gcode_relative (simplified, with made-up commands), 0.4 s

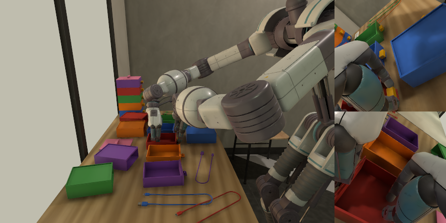R 677 -56 24, -2 0 -100, 1 100 0, 3, tips 21 41 153, 24 73 155, 9 54 93. L 566 -58 41, 12 -3 -99, -10 99 -4, 9, tips 22 -37 153, 24 -78 154, 9 -55 79. Base. Camera 591 970 509, 3 -95 -31, -100 -2 -3

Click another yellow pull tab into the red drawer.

T1 G91 G1 X0.0 Y0.0 Z0.0 A0.0 B0.0 C0.0 S3.0
T1 M100 (index) 0.5 1.1 0.0
T2 G91 G1 X0.5 Y1.2 Z-2.3 A0.0 B0.0 C0.0 S0.0
